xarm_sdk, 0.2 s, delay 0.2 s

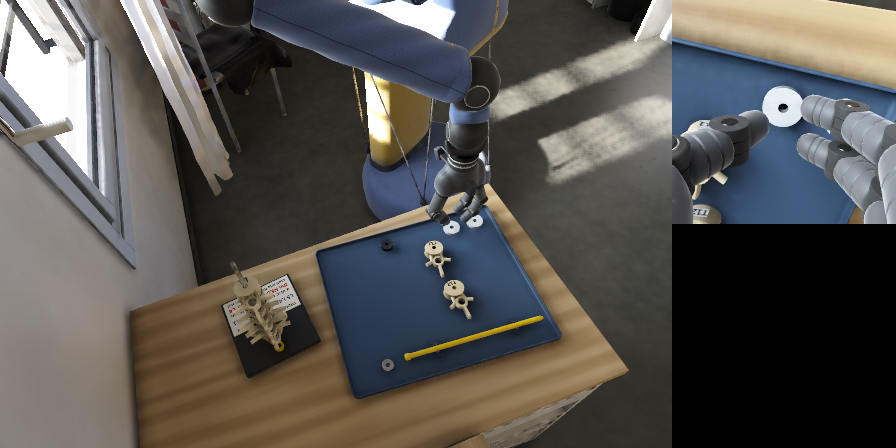R 450 -567 62, 0 0 -100, 41 91 0, 21, tips 0 -22 177, 15 21 178, -15 21 178. Base. Camera 742 -1154 935, -46 37 -81, 74 67 -11
arm.set_servo_cartesian([449.8, -566.8, 61.7, -179.9, 0.3, 155.6])
arm.set_gripper_position(116)
arm.move_thumb(0.0, -22.2, 176.6)
arm.move_index(15.2, 21.1, 177.9)
arm.move_middle(-15.2, 21.1, 177.9)
base.move(0.0, 0.0, 0.0)

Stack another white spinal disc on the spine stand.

arm.set_servo_cartesian([450.1, -567.6, 31.5, -179.9, 0.2, 154.4])
arm.set_gripper_position(117)
arm.move_thumb(0.0, -22.1, 176.6)
arm.move_index(15.2, 21.3, 177.9)
arm.move_middle(-15.2, 20.9, 178.0)
